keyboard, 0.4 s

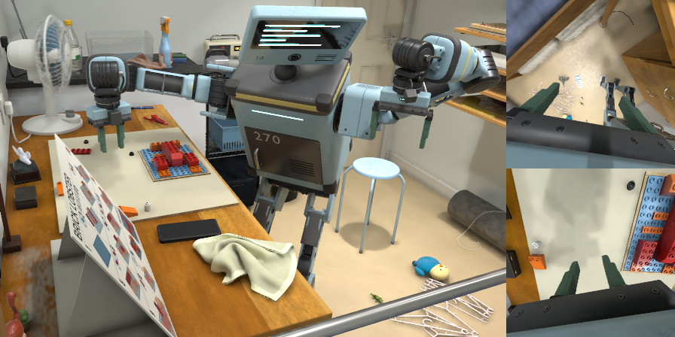R -380 537 1265, 1 100 0, 76 -1 65, 42. L 378 418 1107, 0 100 0, -91 0 41, 110. Base. Camera 645, 2 42 91, 100 -5 0

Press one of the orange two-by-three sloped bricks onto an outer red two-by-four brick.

R> a66 f12 s54 e9
